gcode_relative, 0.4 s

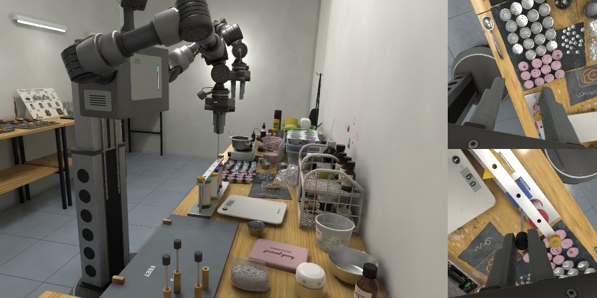R 429 23 262, 0 0 -100, -95 32 0, 14. L 401 349 370, 0 0 -100, 92 -40 0, 40. Base. Camera 803 -1037 461, -31 92 -24, 95 32 4

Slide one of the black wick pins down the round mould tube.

T1 G91 G1 X-10.9 Y33.3 Z-8.0 A0.0 B-0.1 C2.6 S0.4
T2 G91 G1 X0.0 Y0.3 Z-0.1
